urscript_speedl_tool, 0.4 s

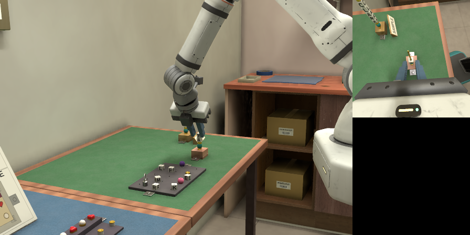R 61 345 1317, 24 82 52, 90 0 -43, 21. Base. Camera 430, 0 22 98, 100 2 0

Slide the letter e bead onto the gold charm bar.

speedl(in_tool([-0.168, 0.039, -0.102, -0.10, 0.00, 0.14]), a=5)
rq_move(207)
set_base([0.000, 0.000, 0.000])
